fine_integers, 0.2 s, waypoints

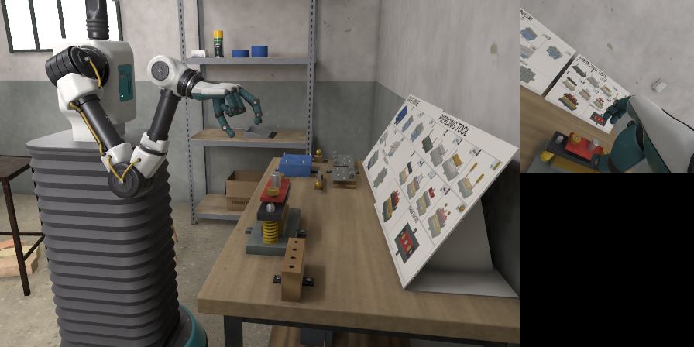R 509 -275 247, 47 -6 -88, 87 -10 47, 58, tips 15 10 124, 24 83 126, 6 83 125, -10 40 66, -21 39 60. Base. Camera 705 -1207 411, -16 95 -28, 99 16 -1
50865,-27513,24685,20416,18148,4510,5800,1496,1015,12422,2365,8292,12559,584,8338,12493,-987,4023,6584,-2107,3926,5957,0,0,0

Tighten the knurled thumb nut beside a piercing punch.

49419,-27426,25232,20313,18187,4575,5790,1454,1091,12410,2363,8311,12559,582,8344,12489,-993,4014,6585,-2164,3929,5995,-1,-1,0
